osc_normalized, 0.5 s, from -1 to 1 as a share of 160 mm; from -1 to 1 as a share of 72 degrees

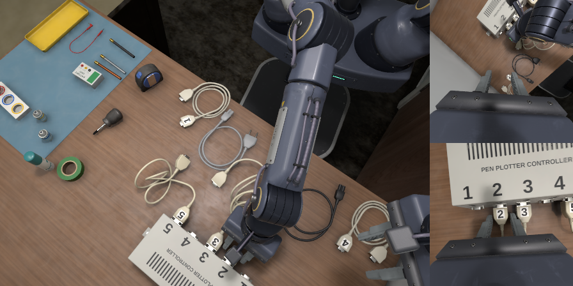R 736 -16 38, 41 -9 -91, -22 -98 0, 39. L 663 157 284, 23 -17 -96, -89 -43 -14, 43. Camera 762 -58 771, -31 -15 -94, -43 90 0

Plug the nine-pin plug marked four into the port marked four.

[-0.058, -0.059, 0.415, 0.000, 0.000, 0.000, 0.29, -0.032, -0.016, -0.112, -0.013, -0.004, 0.059, 0.21]
